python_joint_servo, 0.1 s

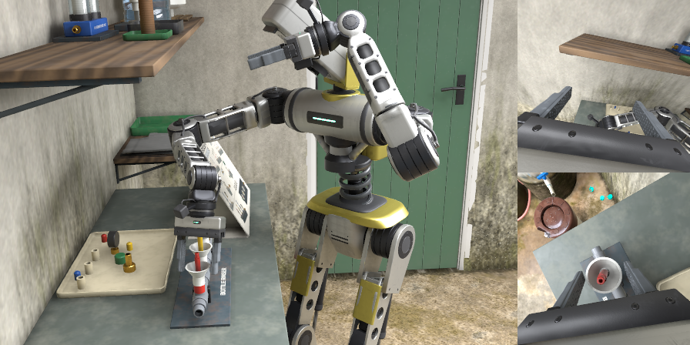R joints 80 24 -91 86 -111 67 35, 540 -42 911, 31 18 -93, 50 -86 0, 71. L joints 90 31 -29 115 -108 85 29, 431 59 1380, 68 -68 -28, -71 -70 -5, 110. Torso joints 434. Base. Camera 1276 879 1529, -68 -66 -32, -69 73 -3
right.servo_j([1.388, 0.414, -1.583, 1.493, -1.939, 1.169, 0.611])
right.gripper.move(0.071)
left.servo_j([1.566, 0.539, -0.512, 2.012, -1.887, 1.477, 0.499])
left.gripper.move(0.110)
torso.move(0.434)
base.move(0.000, 0.000, 0.000)

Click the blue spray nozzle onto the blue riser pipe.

right.servo_j([1.413, 0.413, -1.622, 1.492, -1.919, 1.143, 0.621])
left.servo_j([1.562, 0.540, -0.511, 2.016, -1.888, 1.476, 0.500])
torso.move(0.436)
